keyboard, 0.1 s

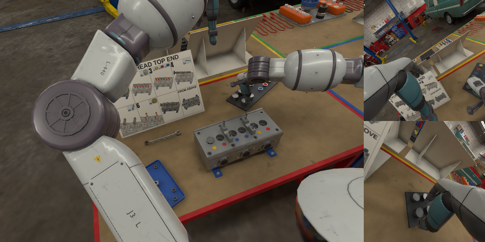R 243 688 772, 15 99 1, -9 1 100, 29, tips 22 24 153, 22 92 155, 9 54 93. L 44 314 687, 0 100 0, 33 0 -95, 119, tips 22 14 152, 30 -130 154, 6 -130 154. Base. Camera 752, -7 73 68, 100 9 0

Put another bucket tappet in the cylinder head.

R> f6 s1 x3 thumb 0 3 0 index 0 -3 0
